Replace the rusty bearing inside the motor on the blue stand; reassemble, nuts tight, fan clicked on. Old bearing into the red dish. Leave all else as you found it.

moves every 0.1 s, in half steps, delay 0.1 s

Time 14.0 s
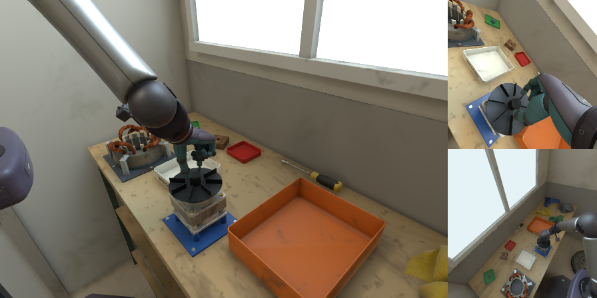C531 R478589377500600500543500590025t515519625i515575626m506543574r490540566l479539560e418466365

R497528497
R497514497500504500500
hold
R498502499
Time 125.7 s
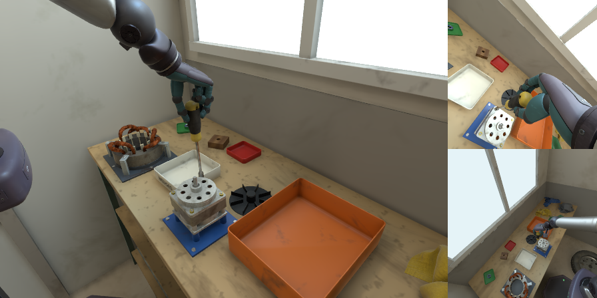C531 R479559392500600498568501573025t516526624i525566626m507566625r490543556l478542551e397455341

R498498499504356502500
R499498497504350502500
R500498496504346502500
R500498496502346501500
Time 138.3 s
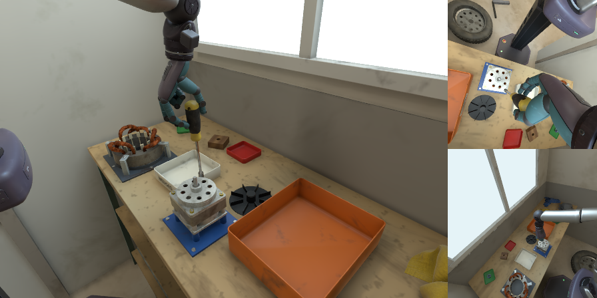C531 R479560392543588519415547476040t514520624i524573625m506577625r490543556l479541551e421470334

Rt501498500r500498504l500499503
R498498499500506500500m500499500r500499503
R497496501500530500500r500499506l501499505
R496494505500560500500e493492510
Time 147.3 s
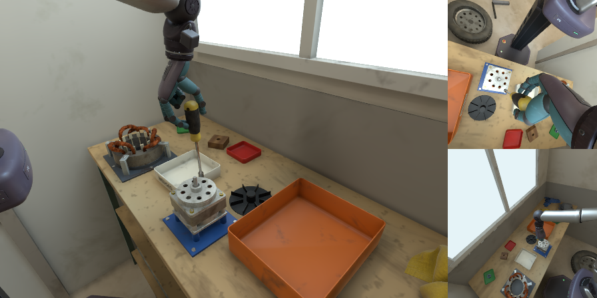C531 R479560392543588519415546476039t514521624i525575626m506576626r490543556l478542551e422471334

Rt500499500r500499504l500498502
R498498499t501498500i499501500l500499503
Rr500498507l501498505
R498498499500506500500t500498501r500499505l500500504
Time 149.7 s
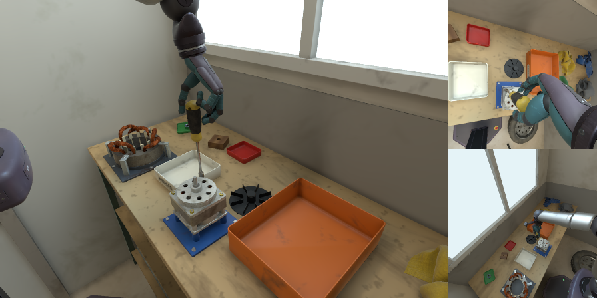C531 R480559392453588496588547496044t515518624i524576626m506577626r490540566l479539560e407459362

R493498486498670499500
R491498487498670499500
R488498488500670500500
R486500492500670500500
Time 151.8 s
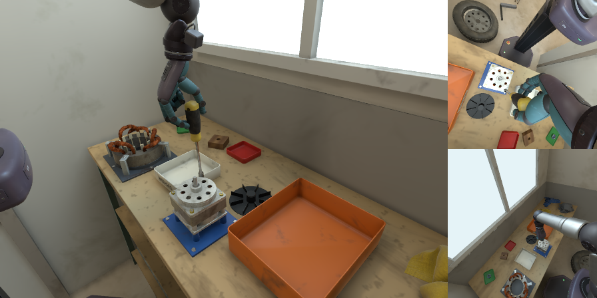C531 R479560392541588523417547468037t515520624i524572626m506572626r490540566l479539560e403460376

Rt501514497i499493498m500493497r500500497l500500497
Rt501518496i499492498m500492497l501500497
Rt501515497m500491498r500500497
R501498498500494500500i499491498m500490497r500500497l501501497
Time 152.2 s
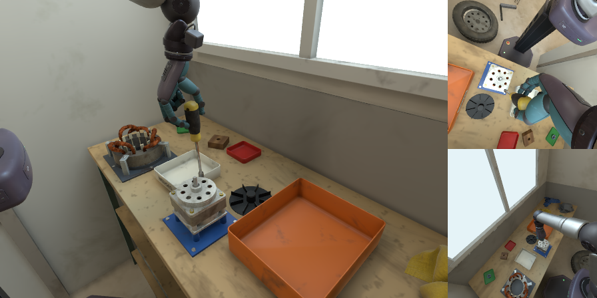C531 R478560392541588523417546468033t516524623i524571625m506573625r490540563l479539557e403460376

R502498496501470498500
R502498495501440498500r500500497
R506498492501400498500r500500497l500500498
R509498491501368498500
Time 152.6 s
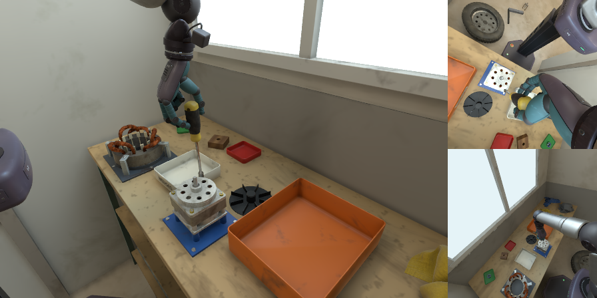C531 R479560392536588530424546455033t516524624i524571625m506573625r491540560l479540554e404460375

R512498492501346498500t500513497r499501497l500500498
R513498495501336498500
R513498500502332501500
R513498501500332500500r500501499l500501499
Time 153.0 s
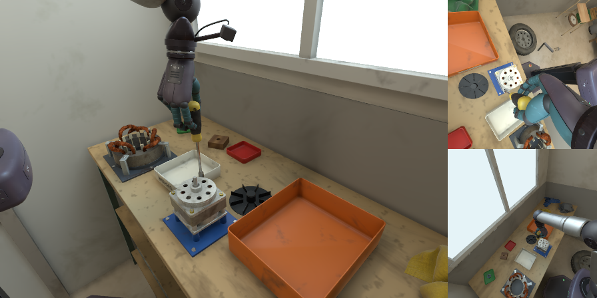C531 R479560391505588547476546415033t516524624i524571625m506573625r490541557l479540552e404460373

R511498505502332501500e509498467
R509498509503330499500e508496462
R507498510503330499500t499513497r500502499l500501499e509498460
R504498511503330499500e511498461
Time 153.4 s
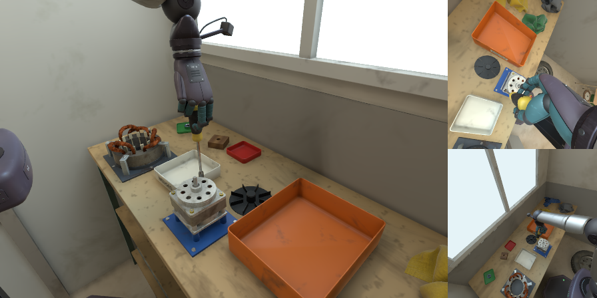C531 R480560392467588534550547427033t516524624i524571625m506573625r490542556l478541551e406460368

R500500513502330501500e512500459
R498500514502330501500
R494500513502330501500
R491500511502332501500
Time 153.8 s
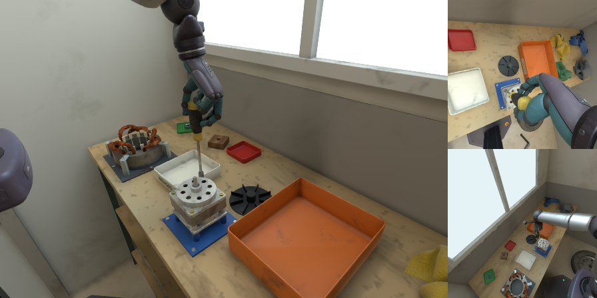C531 R480560392453588501587547483033t515524624i524571625m506573625r490543556l478542551e408460363

R487500509501332503500
R485500509501332503500
R484500506499330502500
R483500503499330502500e529518441
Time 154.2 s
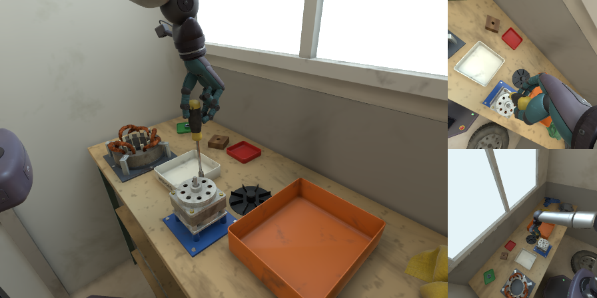C531 R480560393473588462562547563033t515524624i524571625m506573625r490543556l478542551e410460356

R483500499499330502500
R483500494499332502500
R484498491499332502500
R485500489498330504500
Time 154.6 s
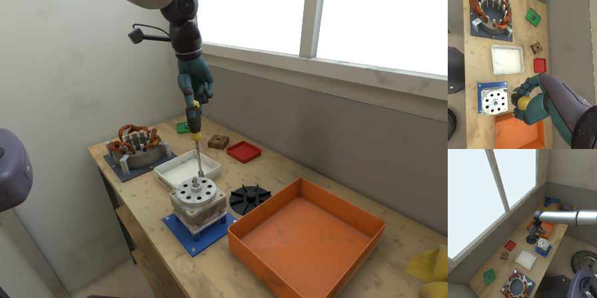C531 R479560393513588454492547588033t515524624i524571625m506573625r490543556l478542551e413463347

R486500487498330504500
R490500484497330501500
R492500483497330501500
R495500482498336499500e528530458
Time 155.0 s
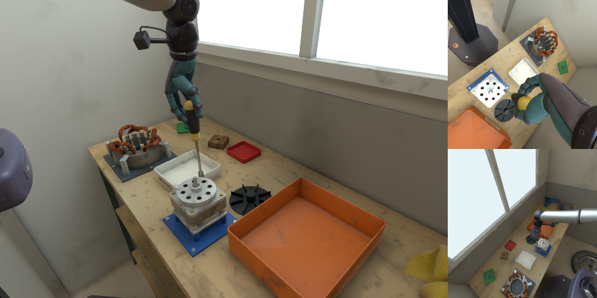C531 R479560393543588481427547550033t515524624i524571625m506573625r490543556l478542551e417466340

R498500486498356499500
R501500487498384499500
R501500492498424499500
R500500496498458499500
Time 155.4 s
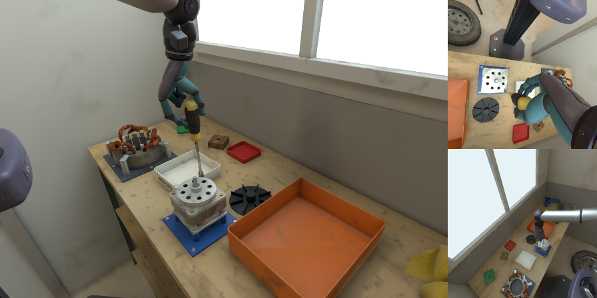C531 R479560392545588514412547488033t515524624i524571625m506573625r490543556l478542551e421470334

hold
hold
hold
hold
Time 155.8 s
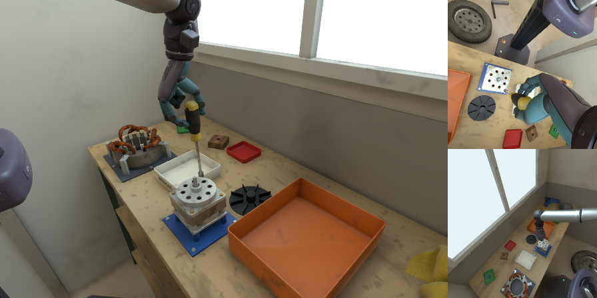C531 R479560392542589519414546477033t515524623i524571625m506573625r490543556l478542551e422471333

Rt499509498i499494499m500492498
Rt500503500i500498500m500498500
Rt500499500i500501500m500501500
Rt500497500i500503500m500504500
Rt500497500i500503500
hold
Rr500499501l500499501
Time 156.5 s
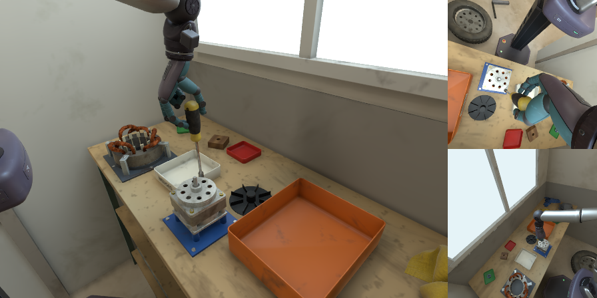C531 R479560392543588519415546477039t515521624i524574625m506576625r490543556l478542551e422471333

Rt500498500i500501500r500499502l501497503
R498496499500506500500r500498506l500499504
R497494501498528504500t500498501r500499504l500499503
R498488504499556508500i499501500r500497504l500500506
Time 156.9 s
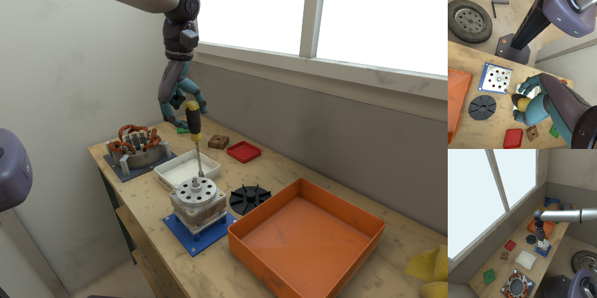C531 R479560392543588519414547478042t515519624i524575625m506577625r490541560l478540554e422471333

R499486508499594511500r500499505l501499504
R499484511499626513500l501500504
R499486511500646513500
R502490510503656512500l500500501
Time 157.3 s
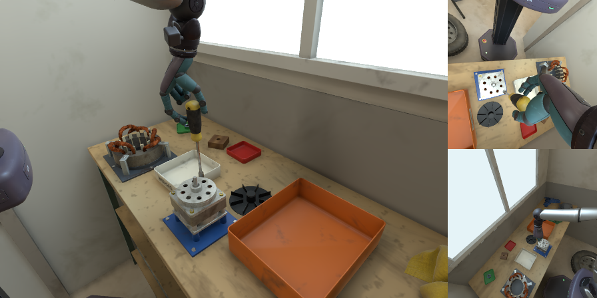C531 R479558392542591497411542519044t515518625i523576625m506577625r490540565l479539559e422470336

R505492509508660512500r500500501
R506496505511662509500
R507496503512662508500
R508498501513662506500
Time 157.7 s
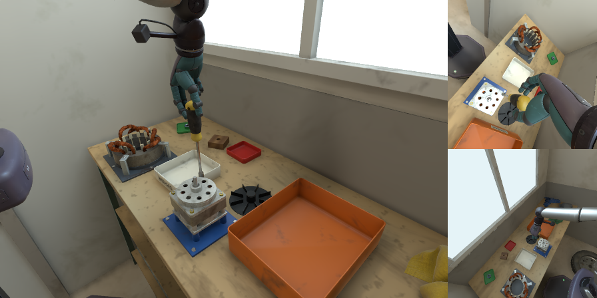C531 R479558393523593472453536580044t515518625i523576625m506577625r490540566l479539559e418467339

R509496500514660502500
R508498497515660500500
R506496496515660496500
R504496495514660493500
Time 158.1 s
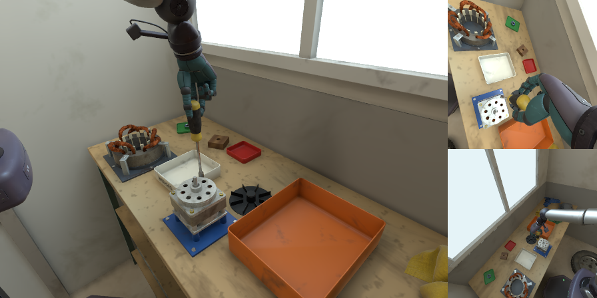C531 R479558392495595470528530591044t515518625i523576625m506577625r490540566l479539559e410461343

R502496495511654490500
R501496494509646489500
R501496494508636488500e446482566
R499496493506630487500
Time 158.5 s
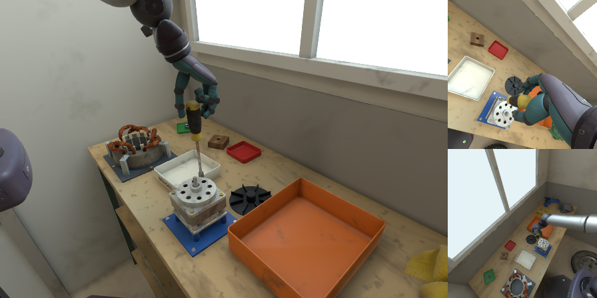C531 R479558392482597484582524552044t515518625i523576625m506577625r490540566l479539559e399455353

R499496493503628488500
R498496495501630487500
R498496495500636487500
R498498495495644487500
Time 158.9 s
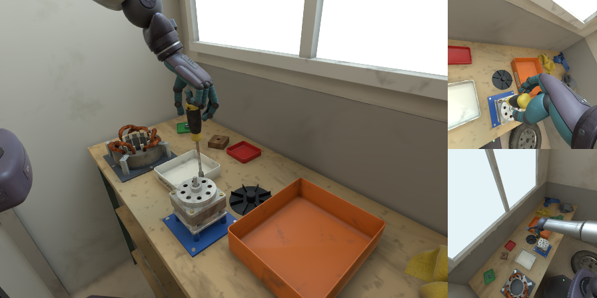C531 R479557392482598501596518481044t515518625i523576625m506577625r490540566l479539559e393454363

R498498495492652488500
R497498497488658488500
R495498498487660490500e561550589
R494500499484662493500
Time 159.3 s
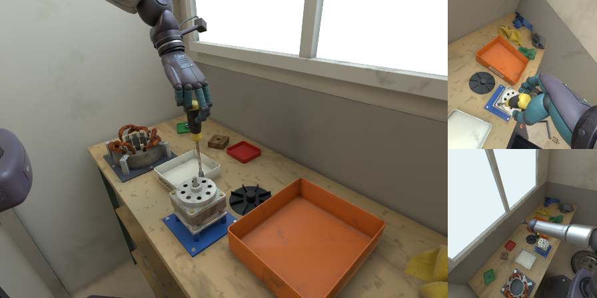C531 R480557392492599509556512418044t515518625i523576625m506577625r490540566l479539559e396457374

R494504499485660495500
R495508502485644500500
R495510502486622502500
R497508501489584504500
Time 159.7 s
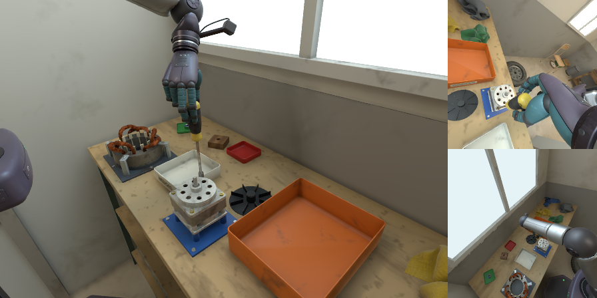C531 R480558392501600504480504402044t515518625i523576625m506577625r490540566l479539559e406466387

hold
R498502499497522503500
R496500498
hold
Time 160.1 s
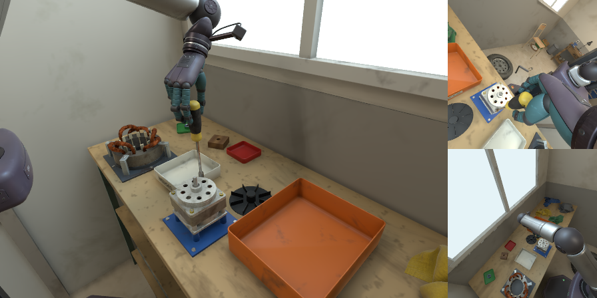C531 R479559392500600500453500412044t515518625i523576625m506577625r490540566l479539559e413472391

hold
Rt500504500i500497500m500496500
Rt500506500i500495500m500495500
Rm500495500
Rt500505500i500495500m500495500
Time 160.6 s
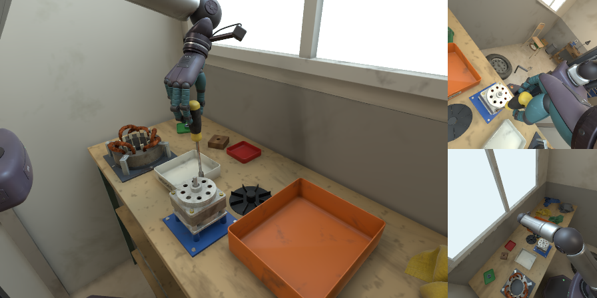C531 R479559392500600500453500412038t515521625i523574625m506574625r490540566l479539559e413473391

Rt500505500i500495500m500495500
Rt500505500i500495500m500495500
Rt500506500i500495500m500495500
Rt500501500i501500500m500495500
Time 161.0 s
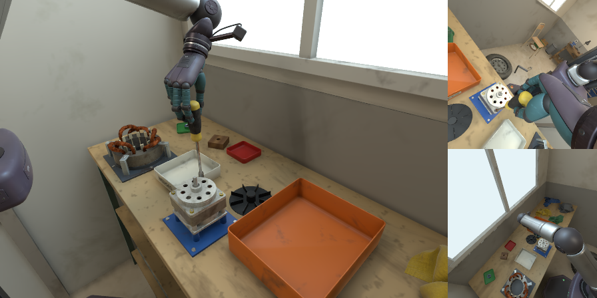C531 R479559392500600500453500412027t515526625i523568625m506568625r490540566l479539559e413473391

Rt500504498i500498499m500499499
Rt501511497i499496499m500497498r500500498l500500499
Rt501518495i499492498m500494497r500500497l501500497
Rt502519495i499491498m500492497
Rr500500497l501501497
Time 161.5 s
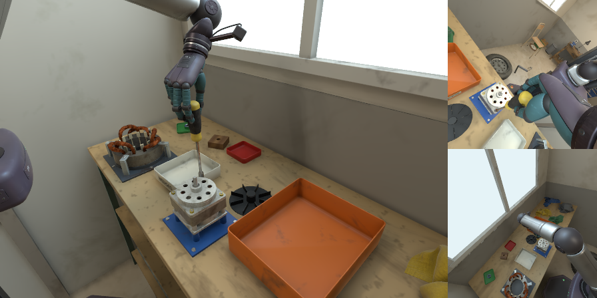C531 R479559392500600500453500412024t515528624i523567625m506566625r490540564l479539558e413473391

Rr500500497l501500498
R499498497500498500500t501517495l500500498
R499498497500478500500r500500497l500500498
R499498497500452500500
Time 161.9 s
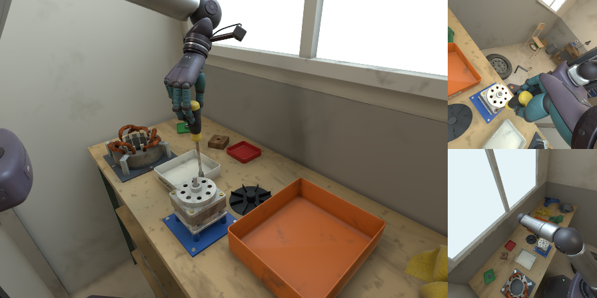C531 R479559392500600500453500412024t515528624i524567625m507566625r491540561l479540555e413473391

R498498499501412498500r500501497l500501498e451456478
R498498499501378498500
R498498499500354500500
R498498499500340500500r499501499l500501498
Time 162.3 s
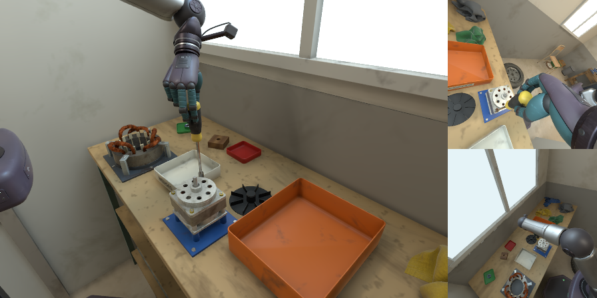C531 R479559392500600500495500400023t515528624i524567625m507566625r491541558l479541553e407468389

R497498501500334500500
R498498499500334500500
R496498500500338500500t502517495r500501499
R496498500500346500500
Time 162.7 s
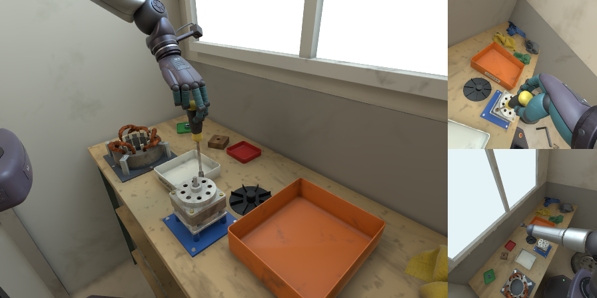C531 R480559392499600501571501430023t515528624i524567625m507566625r490541557l478541551e395457378

R496498500501362498500
R496498498501386498500
R497498497502408496500
R500498496502422496500
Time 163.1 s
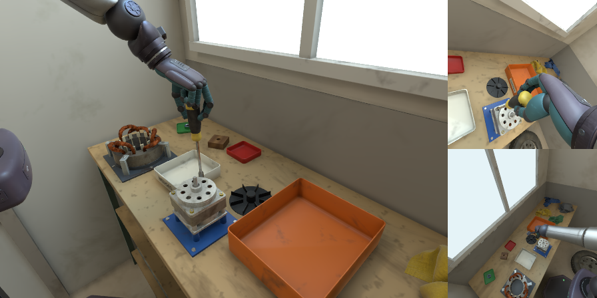C531 R479559392498600500600502492023t516528624i524567625m507566625r490542556l478541551e388453365

R500500496501428498500
R500500496501430498500
R502500496501428498500e532508416
R502498496501428498500
